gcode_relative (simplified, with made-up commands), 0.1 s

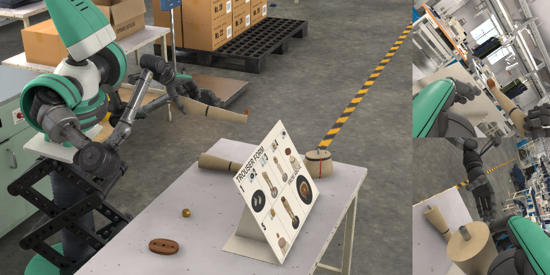R 484 -69 346, 41 1 -91, 0 100 1, 50, tips 16 16 124, 21 80 125, 4 81 126, -13 77 122, -28 77 109. L 482 94 296, 11 -99 12, -99 -11 -5, 96, tips 15 12 123, 21 -106 124, 4 -106 125, -13 -107 122, -28 -104 102. Base. Camera 1000 -1716 1103, -24 86 -45, 97 25 -3

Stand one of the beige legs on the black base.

T1 G91 G1 X0.0 Y0.0 Z0.0 A0.0 B0.0 C0.0 S34.6
T2 G91 G1 X0.1 Y-0.3 Z0.0
M100 (base) 3.1 -25.1 -1.0
